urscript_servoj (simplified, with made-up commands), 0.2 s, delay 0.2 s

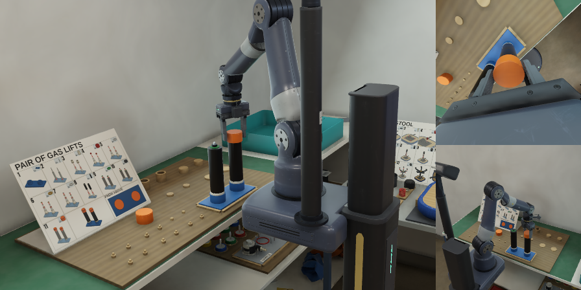R joints 24 23 102 0 56 5, 401 -153 1051, 0 -1 -100, -49 -87 1, 64. Torso joints 586. Base. Camera -616 1249 1589, 58 -75 -31, -80 -60 -6
servoj([0.4199, 0.3948, 1.7734, -0.0083, 0.9737, 0.0959])
rq_move(108)
set_torso([0.586])
set_base([0.000, 0.000, 0.0000])

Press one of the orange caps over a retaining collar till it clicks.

servoj([0.4201, 0.3410, 1.7386, -0.0078, 1.0621, 0.0948])
set_base([0.000, 0.000, 0.0001])
